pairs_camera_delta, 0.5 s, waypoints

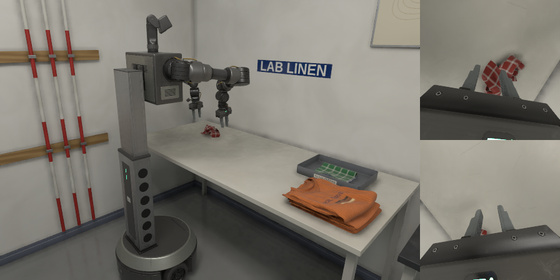R 103 -107 2034, 10 89 45, -74 37 -56, 34. L -108 -194 2413, 7 92 38, 80 -28 53, 43. Base. Camera 736, 1 -95 -32

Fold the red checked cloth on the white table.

R: position x=+0 y=+0 z=+0 | L: position x=+25 y=+48 z=+11 rotation rx=-1.3 ry=+12.8 rz=+7.5 grip=-9 | base forward=+0 left=+0 turn_left=+0.1
